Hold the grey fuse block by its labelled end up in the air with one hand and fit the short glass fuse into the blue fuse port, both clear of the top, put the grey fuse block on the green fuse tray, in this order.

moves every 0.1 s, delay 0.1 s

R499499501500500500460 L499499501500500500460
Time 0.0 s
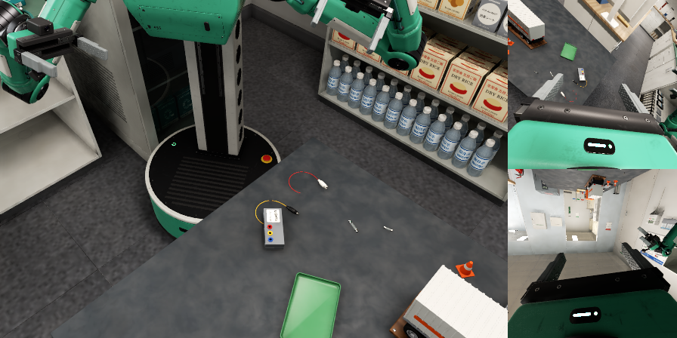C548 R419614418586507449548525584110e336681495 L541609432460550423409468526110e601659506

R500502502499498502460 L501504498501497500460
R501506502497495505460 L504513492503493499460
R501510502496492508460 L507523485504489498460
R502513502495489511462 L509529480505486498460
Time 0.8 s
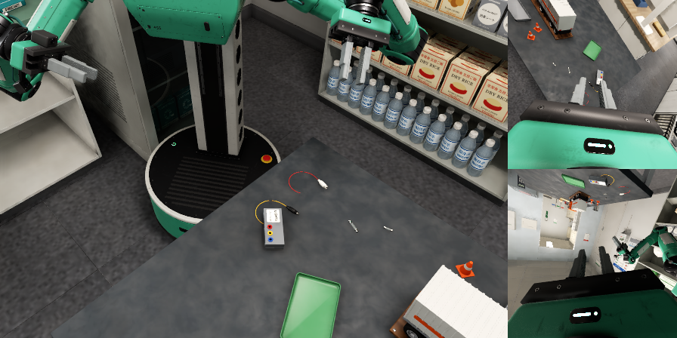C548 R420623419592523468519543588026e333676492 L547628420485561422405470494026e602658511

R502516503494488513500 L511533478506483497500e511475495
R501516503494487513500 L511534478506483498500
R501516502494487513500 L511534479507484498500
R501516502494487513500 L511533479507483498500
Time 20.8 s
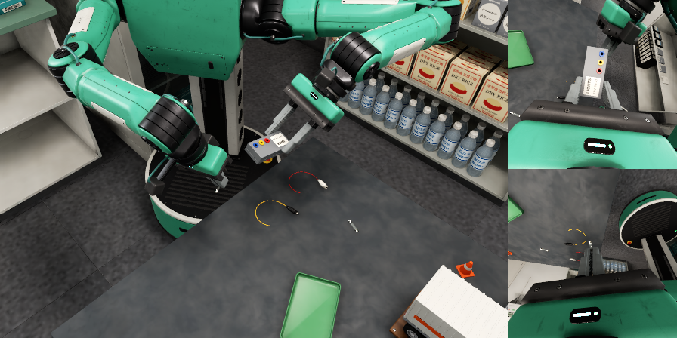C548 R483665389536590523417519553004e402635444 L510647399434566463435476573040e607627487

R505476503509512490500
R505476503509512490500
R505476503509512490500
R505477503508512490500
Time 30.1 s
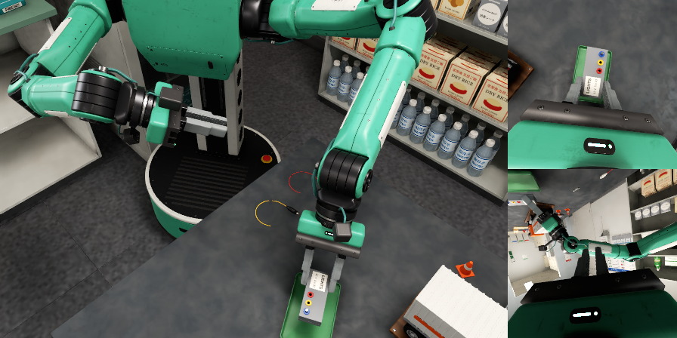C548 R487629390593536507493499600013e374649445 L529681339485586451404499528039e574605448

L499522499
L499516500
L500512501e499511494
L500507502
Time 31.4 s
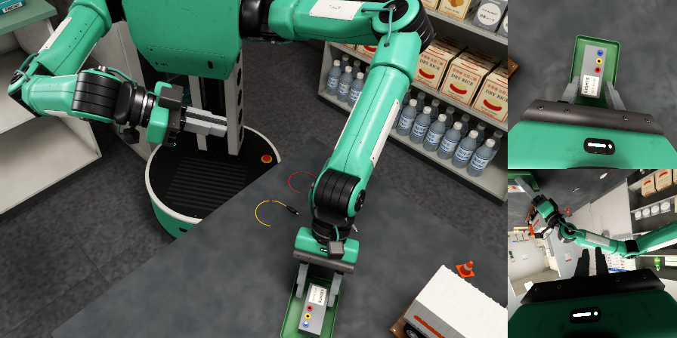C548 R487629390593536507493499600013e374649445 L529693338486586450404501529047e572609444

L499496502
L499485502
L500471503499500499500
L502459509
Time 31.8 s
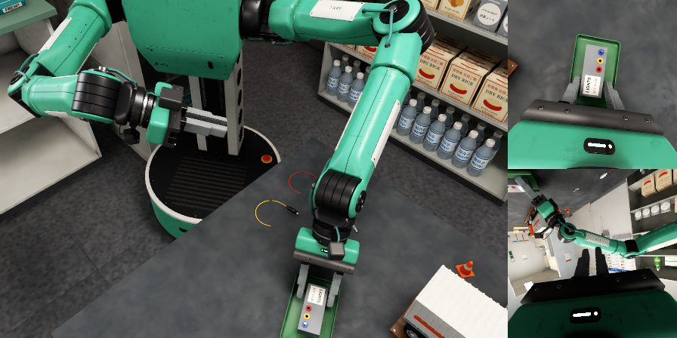C548 R487629390593536507493499600013e374649445 L529691338485586450404501529047e573609445

L503454514
L503461514499500500500
L502472511
L502485506
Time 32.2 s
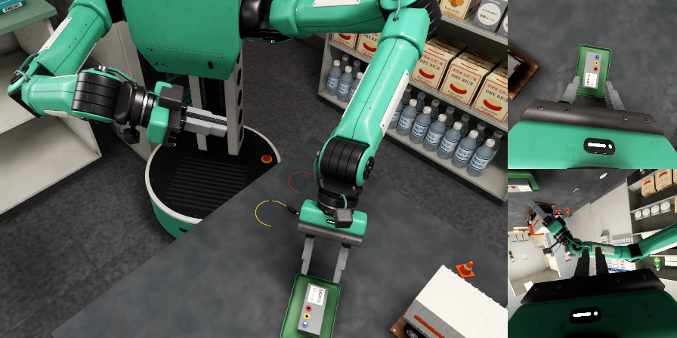C548 R487629390593536507493499600013e374649445 L530674343486585449404502529047e576601452

hold
hold
hold
L499498502
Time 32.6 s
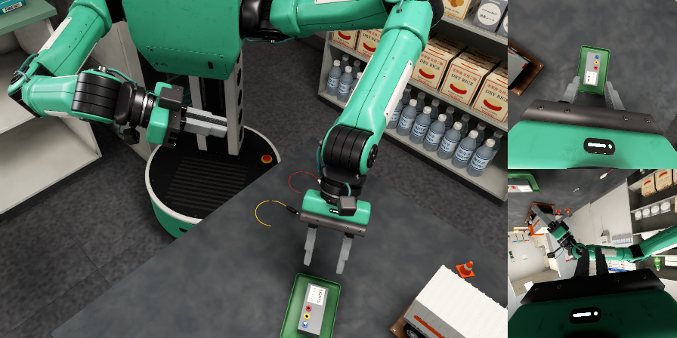C548 R487629390593536507493499600013e374649445 L531671344486585449404502529047e577600454

hold
hold
hold
hold
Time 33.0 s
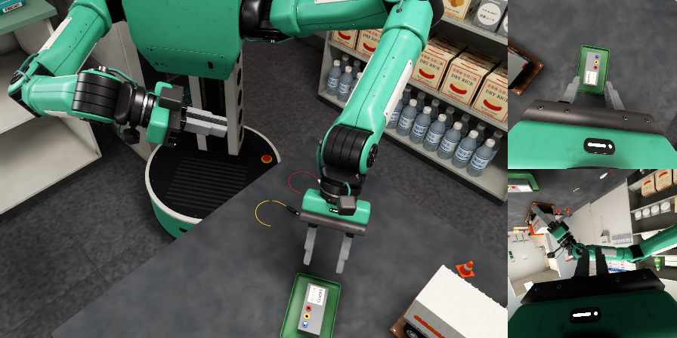C548 R487629390593536507493499600013e374649445 L531671344486585449404502529047e577600454

hold
hold
hold
hold
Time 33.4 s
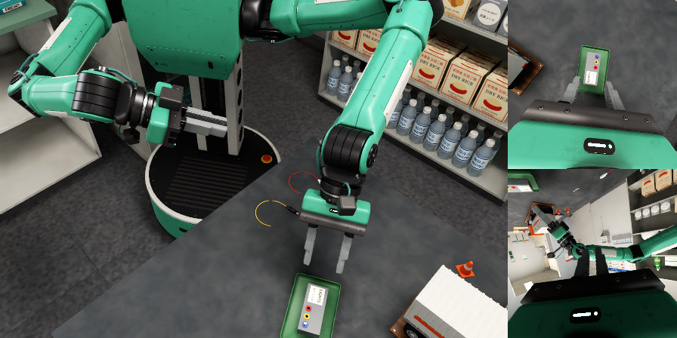C548 R487629390593536507493499600013e374649445 L531671344486585449404502529047e577600454

done
